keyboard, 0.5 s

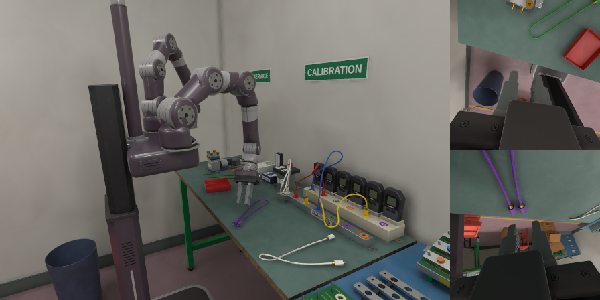R 51 452 933, -22 80 -56, 87 -9 -48, 23. L -192 229 1473, 0 100 0, 51 0 -86, 23. Base. Camera 533, -1 25 97, 100 5 0

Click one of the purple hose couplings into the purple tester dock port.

R> a5 f12 s7 k1 j1
